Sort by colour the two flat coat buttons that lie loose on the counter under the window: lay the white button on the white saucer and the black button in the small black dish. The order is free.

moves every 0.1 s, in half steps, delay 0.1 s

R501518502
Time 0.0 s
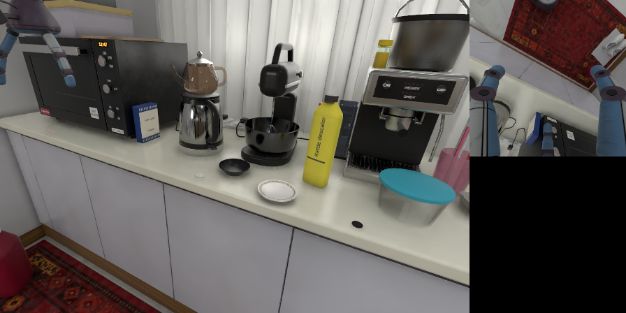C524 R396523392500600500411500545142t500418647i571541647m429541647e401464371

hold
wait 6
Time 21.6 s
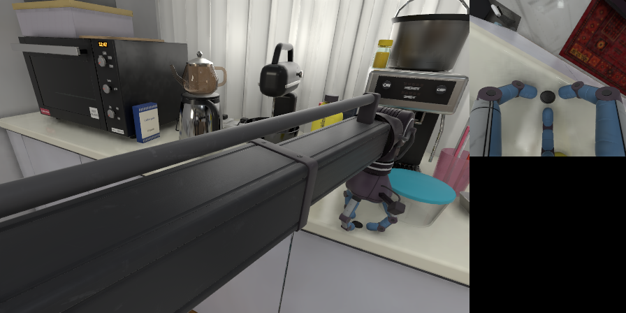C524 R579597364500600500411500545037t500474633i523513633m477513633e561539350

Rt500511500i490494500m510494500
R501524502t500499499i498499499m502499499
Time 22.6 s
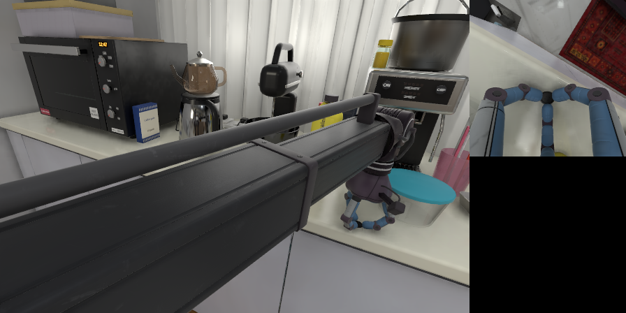C524 R579597364500600500411500545018t500482632i515508632m485508632e561539350

R501516502e490492483
R501500502e490478483
R501484502e490460483
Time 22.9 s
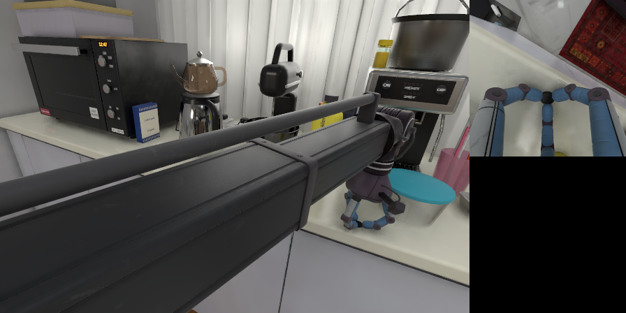C524 R579597364500600500411500545018t500482632i515508632m485508632e561538350

R501474502e490452483
R501480502e490458483
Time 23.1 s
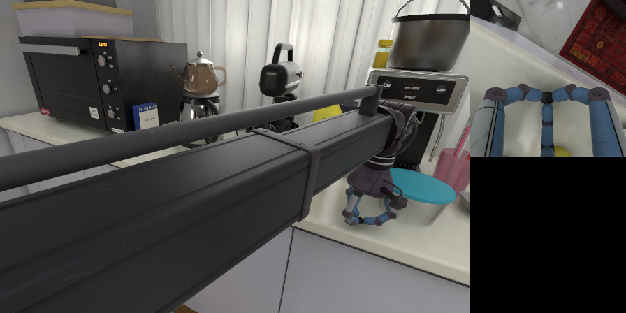C524 R579593364500600500411500545018t500482632i515508632m485508632e561535350

hold
hold
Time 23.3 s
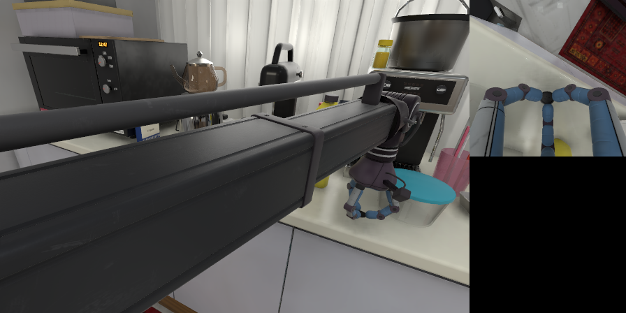C524 R579589364500600500411500545018t500482632i514508632m486509632e561531350

hold
hold
R500522500
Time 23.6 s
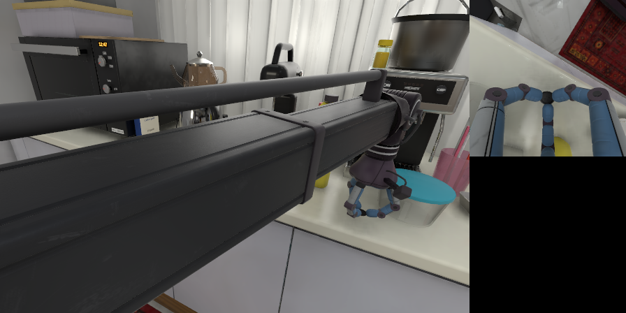C524 R579589364500600500411500545018t500482632i514508632m486509632e561530350

hold
R497522502
R476522515
R450522530
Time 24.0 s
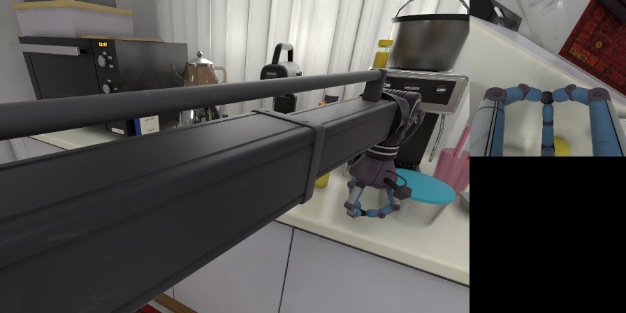C524 R579589364500600500411500545018t500482632i514508632m486509632e561530350

R420522549
R400522563
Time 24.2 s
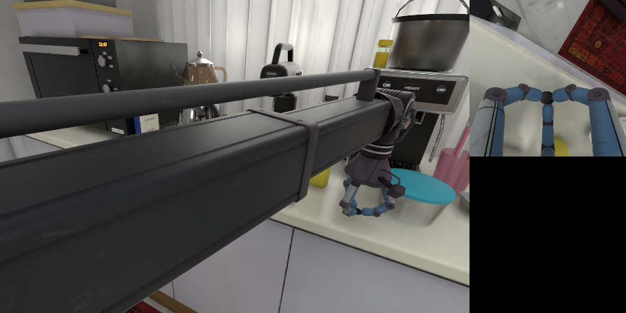C524 R575589366500600500411500545018t500482632i514508632m486509632e558530351

R391522572
R392522579
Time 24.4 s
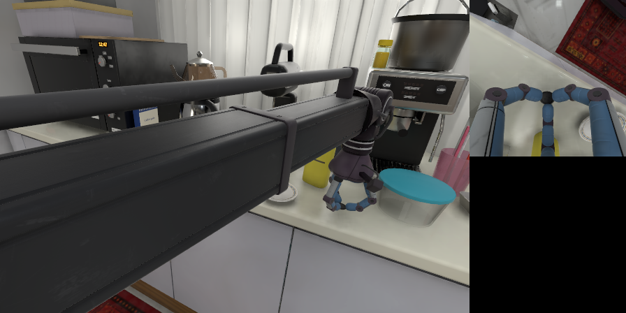C524 R567589371500600500411500545018t500482632i514508632m486509632e550530355

R395522584
R396524588m505495497
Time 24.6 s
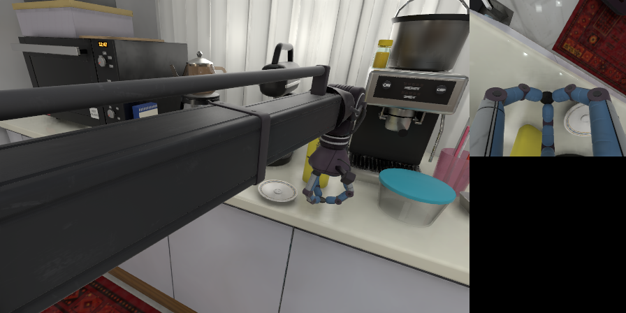C524 R557589377500600500411500545018t500482632i514508632m486509632e541530361

R400524590
R402524594
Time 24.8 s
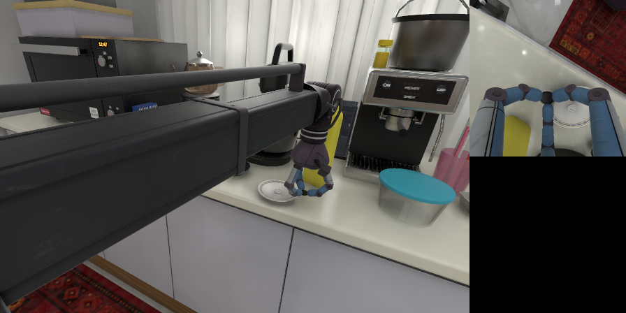C524 R547588385500600500411500545018t500482632i514508632m486509632e533530368

R406522596
R406522598
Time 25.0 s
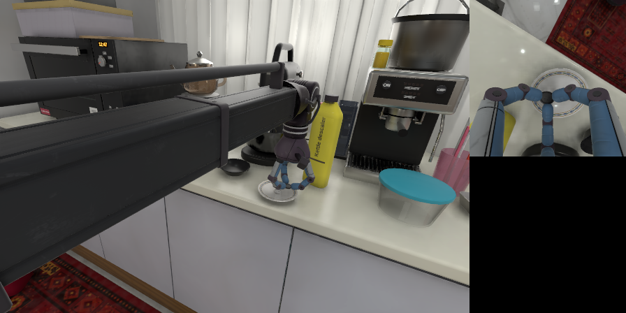C524 R539589393500600500411500545018t500482632i514508631m486508632e525530375

R407524597
R408524599
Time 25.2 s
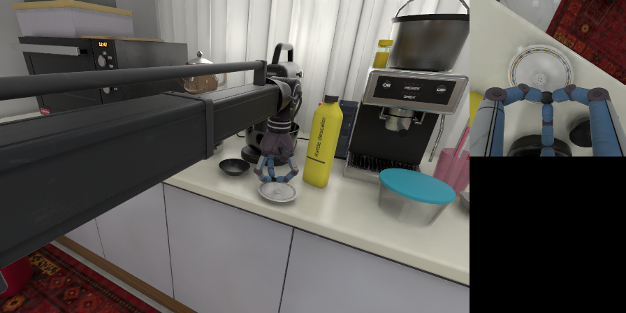C524 R530588401500600500411500545018t500482632i514508631m486508632e518530382

R408524599
R411524599
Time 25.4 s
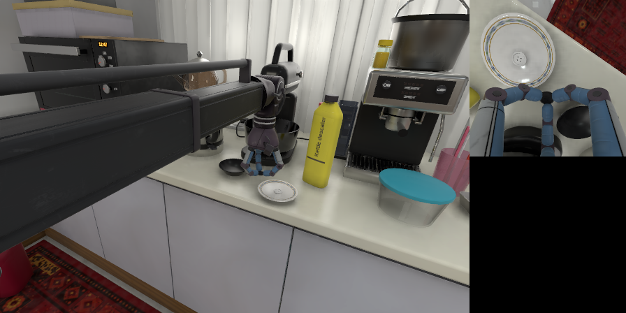C524 R522588410500600500411500545018t500482632i514508631m486508632e511530390

R422524587t500505497i496496497
R438526571
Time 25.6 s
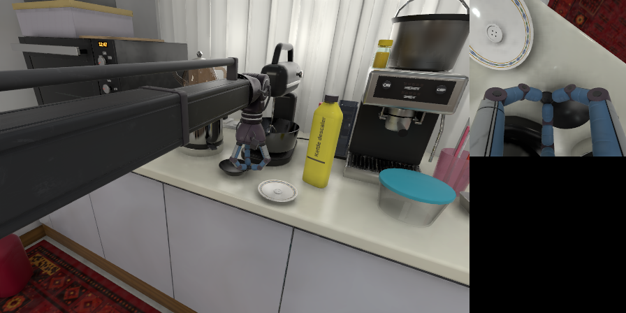C524 R514588418500600500411500545018t500482632i514508631m486508632e504530398

R461526542
R482524520
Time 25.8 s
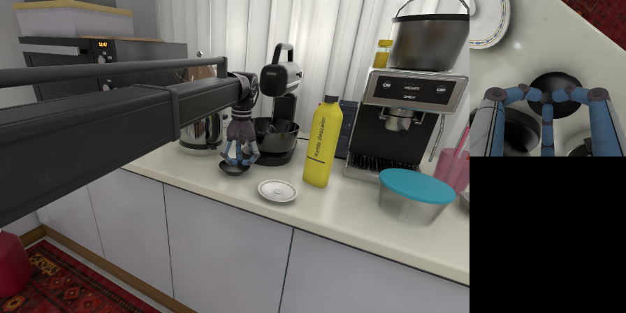C524 R507588425500600500411500545018t500482632i514508631m486508632e499530405

R496524505
hold
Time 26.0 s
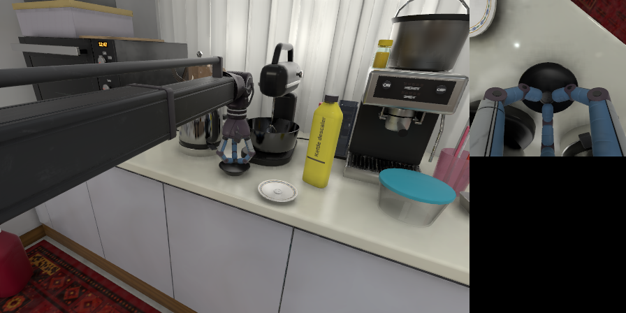C524 R505588427500600500411500545018t500482632i514508632m486508632e496530407

hold
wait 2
R501528502
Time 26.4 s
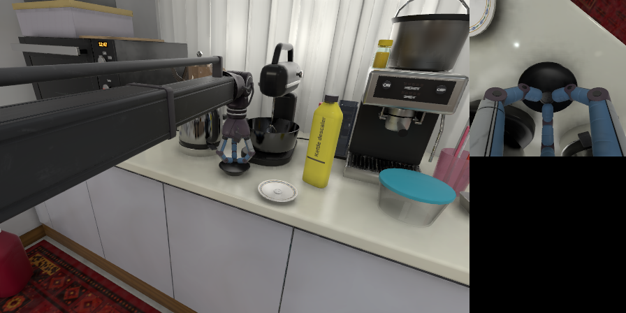C524 R505588427500600500411500545018t500482632i514508632m486508632e497530407

hold
R501530502
R501530502
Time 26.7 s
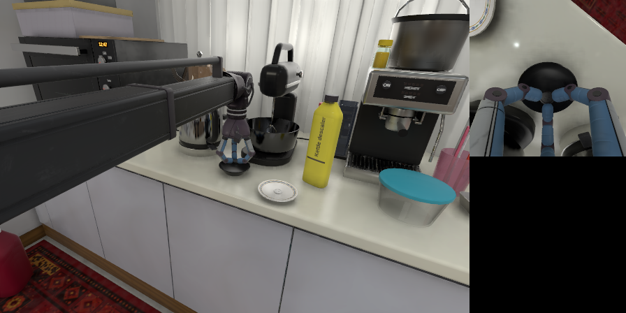C524 R505589427500600500411500545018t500482632i514508632m486508632e497530407

R501532502
R501534502
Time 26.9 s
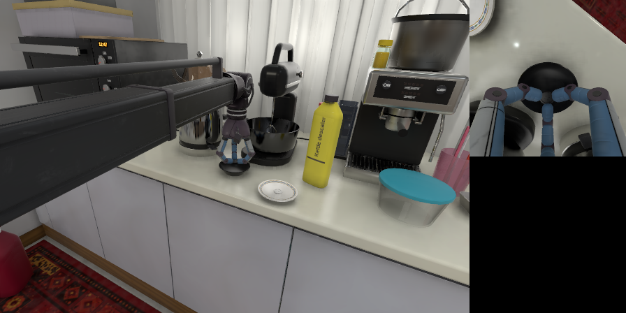C524 R505589427500600500411500545018t500482632i514508632m486508632e497531407

R501534502
R501536502
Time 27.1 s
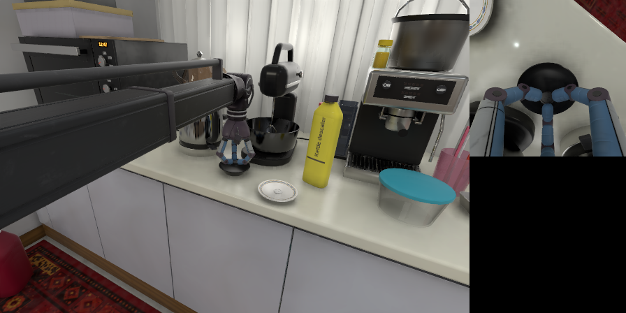C524 R505590427500600500411500545018t500482632i514508632m486508632e497531407

R501536502
R501536502
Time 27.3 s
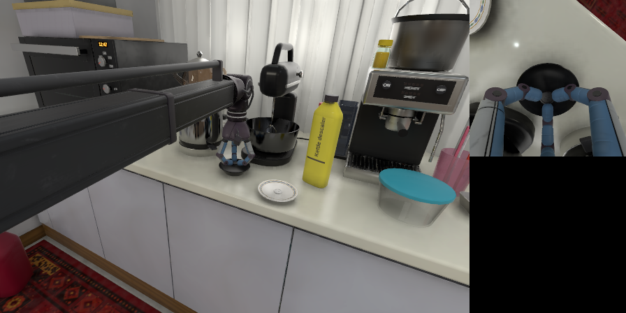C524 R505591427500600500411500545018t500482632i514508632m486508632e497532407

R501536502
R501536502
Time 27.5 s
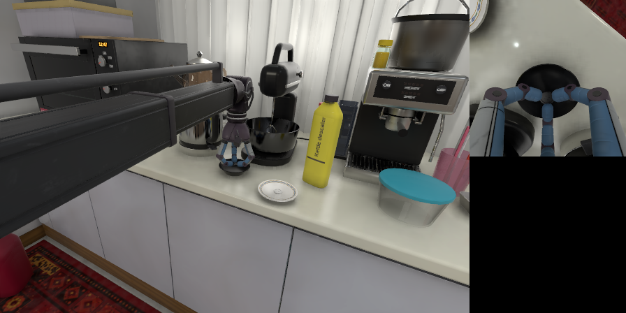C524 R505592427500600500411500545018t500482632i514508632m486508632e497533407

R501538502
R501538502
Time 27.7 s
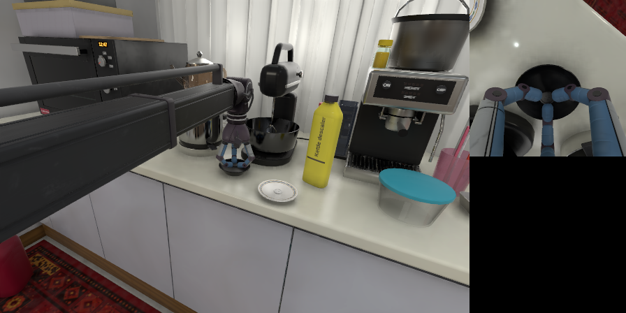C524 R505593427500600500411500545018t500482632i514508632m486508632e497534407

R501538502
R501536502
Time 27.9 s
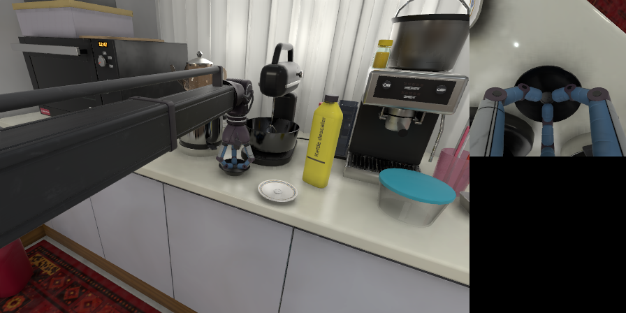C524 R505594427500600500411500545018t500482632i514508632m486508632e497535407

R501524502e490498483
Ri495497496m506497496
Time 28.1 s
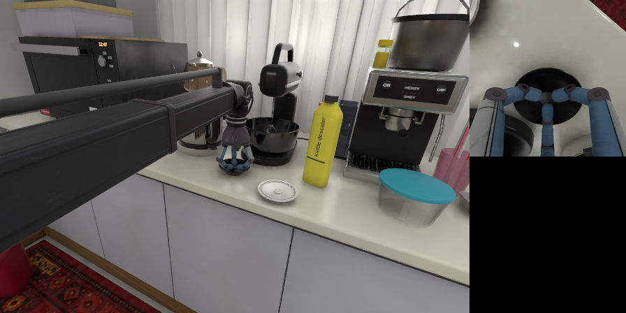C524 R505594427500600500411500545017t500482632i514508632m486508632e497536407

hold
hold
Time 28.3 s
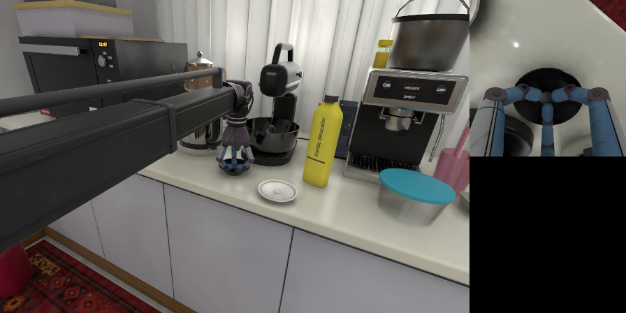C524 R505594427500600500411500545018t500482632i514508632m486508632e497536407

hold
Rt500503498i495498497m504497497
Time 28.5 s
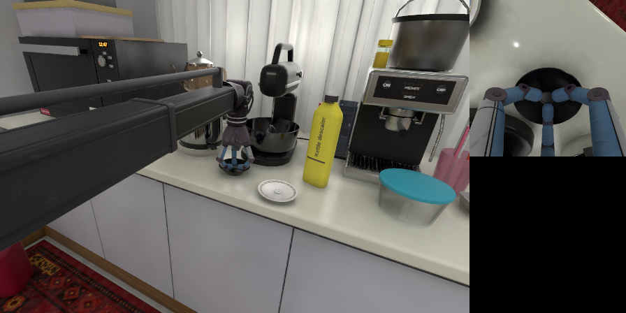C524 R505594427500600500411500545018t500482632i514508632m486508632e497536407

Rt500501499i498499499m502499499
Rt500499500i501500500m499500500
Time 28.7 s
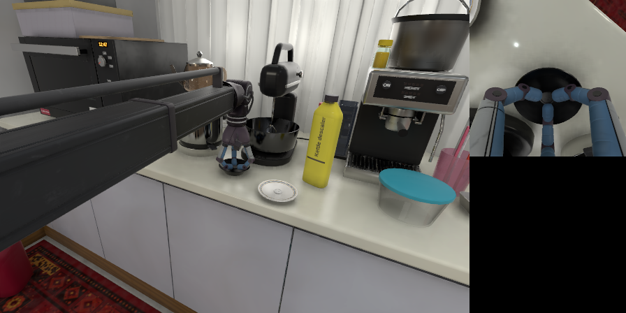C524 R505594427500600500411500545018t500482632i514508632m486508632e497536407

Ri501501500m499501500
Rt500498500i502501500m498501500
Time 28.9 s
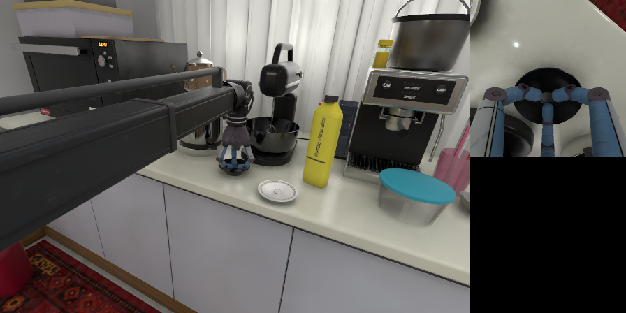C524 R505594427500600500411500545018t500481632i514508632m486508632e497536407

hold
hold
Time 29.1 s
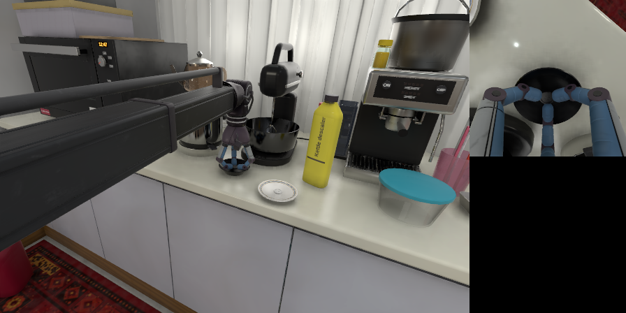C524 R505594427500600500411500545019t500481632i514508631m486508632e497536407

Rt500498501i502501501
Ri503502501m498502501
Rt500497501m497502501
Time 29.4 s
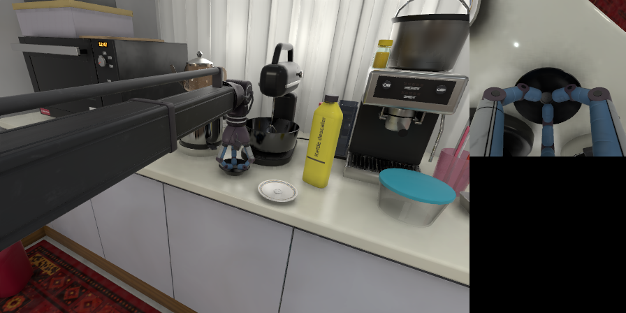C524 R505594427500600500411500545019t500481632i515508631m486508631e497536407

hold
Ri504502501
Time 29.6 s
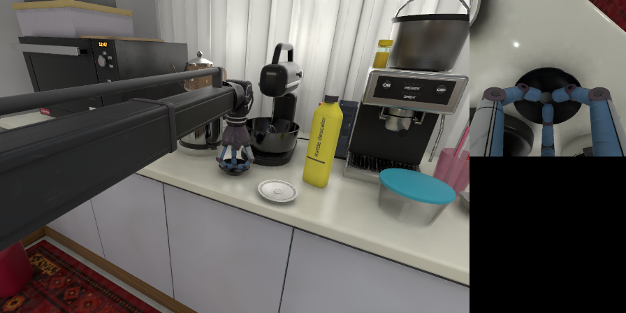C524 R505594427500600500411500545019t500481632i515508631m486509631e497536407

Rt500497501i504502502
Rm496502502
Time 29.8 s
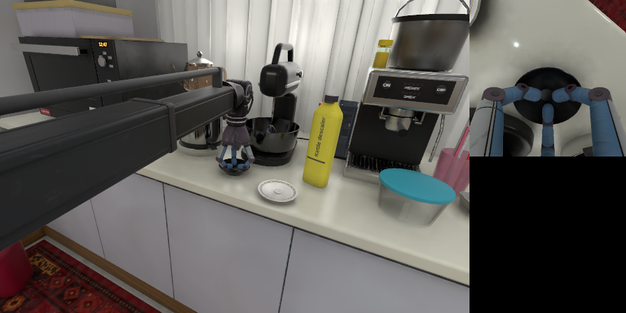C524 R505594427500600500411500545020t500480632i515508631m485509631e497536407

R501516502t500497501i504503502e492490481
R501498502i505503502e492474481
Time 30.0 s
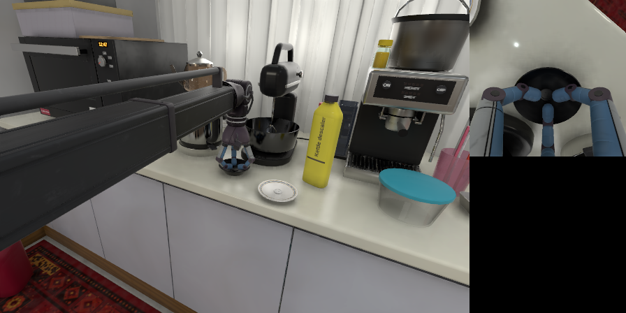C524 R505594427500600500411500545020t500480631i515508631m485509631e497536407

R501480502i505503502m496502502e492456481
R501470502t500501500i501500501e492446481
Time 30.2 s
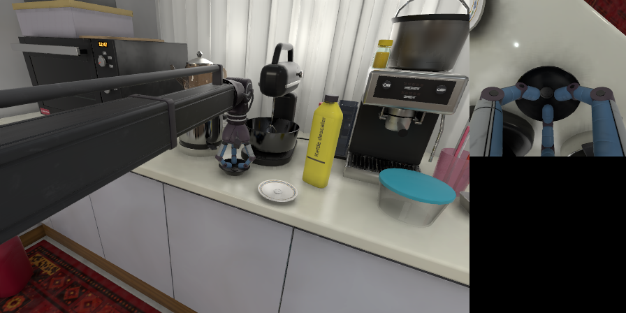C524 R505592427500600500411500545026t500478632i518510632m482510633e497534407

R501476502t500502500i499499500m501500500e492450481
R501490502i498499500e492466481
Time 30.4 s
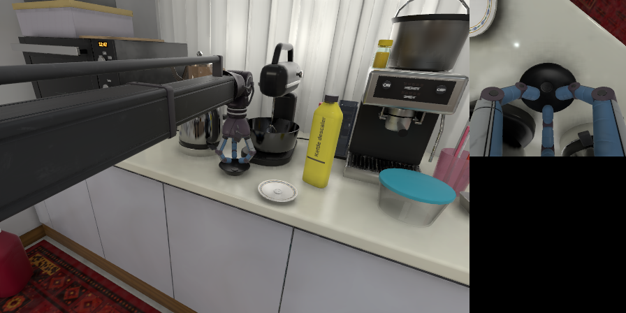C524 R505587427500600500411500545027t500478632i519511633m482511633e497529407

hold
hold
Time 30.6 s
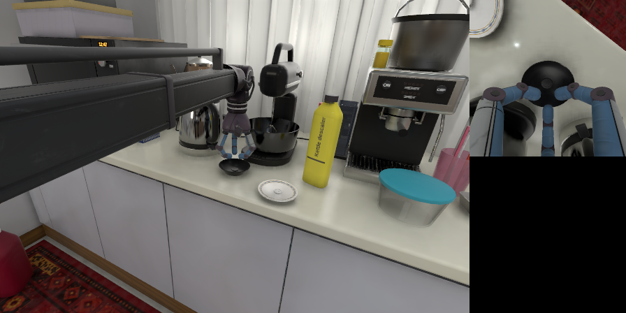C524 R505584427500600500411500545025t500479632i518510632m483511633e497526407

R501526502
hold
hold
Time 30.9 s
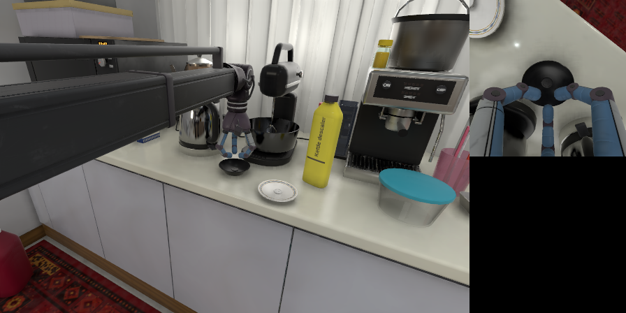C524 R505583427500600500411500545024t500480632i517510632m483511633e497525407

R491526480t500494500i505503500m494503500
R479526453t500488501i510506500m490505500
R467524423t500486504i514508506m486508506
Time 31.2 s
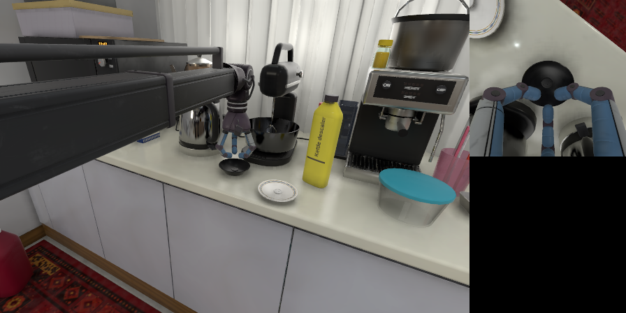C524 R505584427500600500411500545027t500478632i518510633m482511633e496525406

R460524406t500488507i512507508m488507508
R457524398
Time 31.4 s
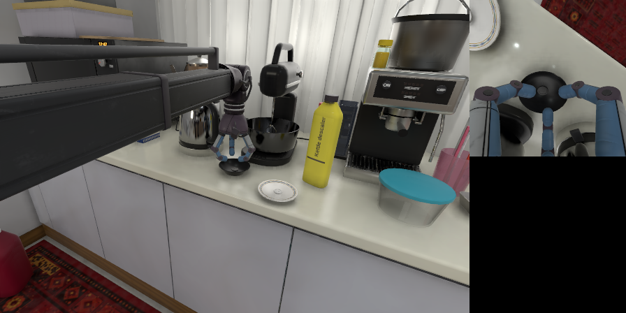C524 R502584420500600500411500545045t500469634i526515634m474515634e494525400

R457524398t500497504
R462524412t500499502i501501501
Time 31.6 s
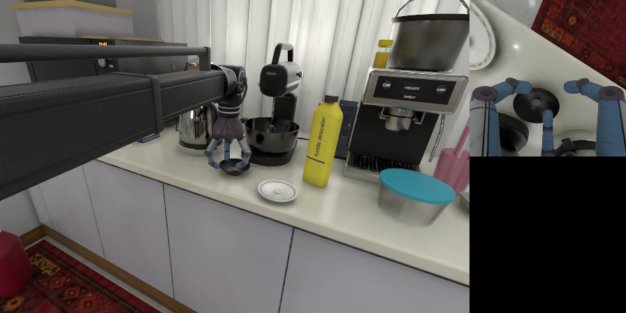C524 R498584411500600500411500545059t500462639i533519640m467519640e490525390

R472522432t500497502
R482522461t500498500
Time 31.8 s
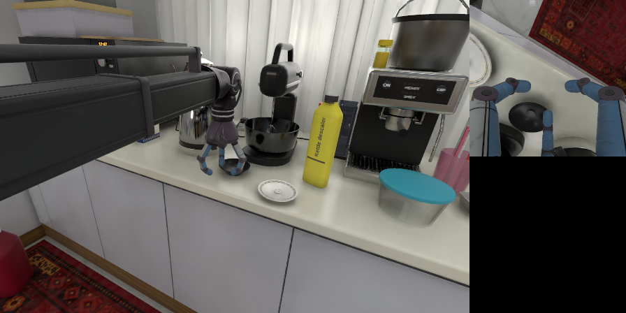C524 R495584402500600500411500545061t500462641i534519640m467520641e486525382

R493522483t500500499
Rt500501499
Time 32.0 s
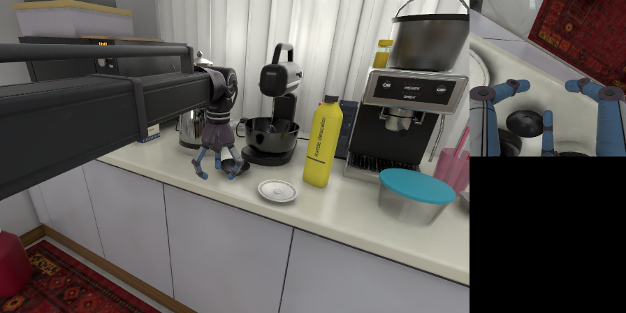C524 R493584398500600500411500545063t500460642i534520641m466520641e484525377

hold
hold
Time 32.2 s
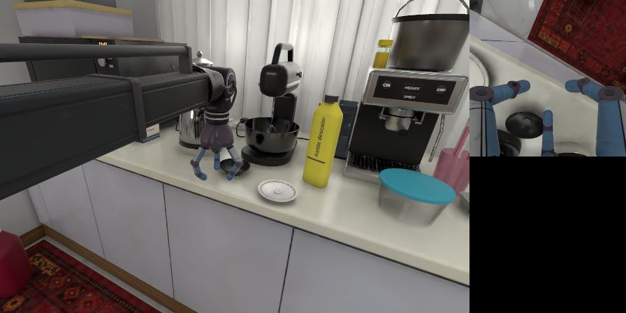C524 R493584397500600500411500545062t500461641i534520641m466520641e484525376

hold
hold
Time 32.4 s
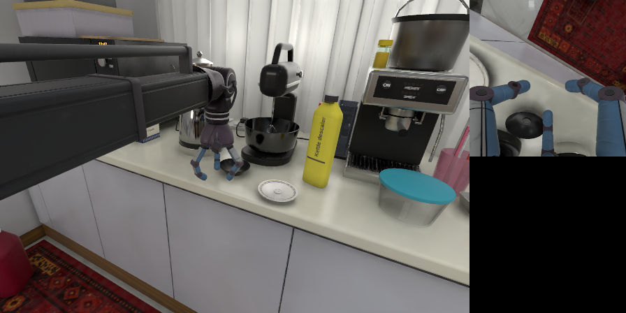C524 R493584397500600500411500545062t500461641i534520641m466520641e484525377

hold
hold
